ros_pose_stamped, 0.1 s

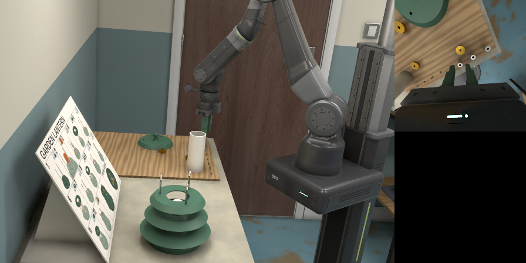R 223 -399 893, 1 1 -100, -84 -54 -1, 25. Base. Camera 1223 917 1478, -56 -76 -34, -82 56 9
pose: {position: {x: 0.2227, y: -0.3995, z: 0.8926}, orientation: {x: -0.877, y: 0.480, z: 0.000, w: 0.005}}
gripper: {position: 0.0249}
base: {forward: 0.0000, left: 0.0000, turn_left: 0.000}

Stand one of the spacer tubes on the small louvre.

pose: {position: {x: 0.2225, y: -0.4012, z: 0.8860}, orientation: {x: -0.875, y: 0.484, z: 0.001, w: 0.001}}
base: {forward: -0.0001, left: 0.0002, turn_left: 0.000}
